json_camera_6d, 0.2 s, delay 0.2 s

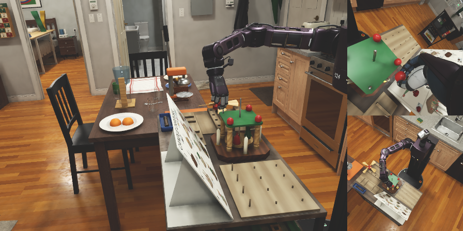R 180 -42 1075, -1 77 64, 25 63 -74, 17, tips 12 23 105, 20 54 106, 6 50 105, -8 35 47, -18 35 43. Base. Camera 617, -5 -91 -40
{"arm": {"position": [0.180, -0.042, 1.075], "rotation": [0.967, -0.153, 0.203, 0.254, 0.626, -0.738], "gripper": 0.017, "thumb": [0.012, 0.023, 0.105], "index": [0.020, 0.054, 0.106], "middle": [0.006, 0.050, 0.105], "ring": [-0.008, 0.035, 0.047], "little": [-0.018, 0.035, 0.043]}, "base": [0.000, 0.000, 0.000]}

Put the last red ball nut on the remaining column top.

{"arm": {"position": [0.200, -0.052, 1.147], "rotation": [0.838, -0.268, 0.475, 0.545, 0.376, -0.749], "gripper": 0.001, "thumb": [0.013, 0.035, 0.102], "index": [0.019, 0.045, 0.103], "middle": [0.005, 0.046, 0.103], "ring": [-0.009, 0.036, 0.047], "little": [-0.018, 0.035, 0.043]}, "base": [0.000, 0.000, 0.000]}
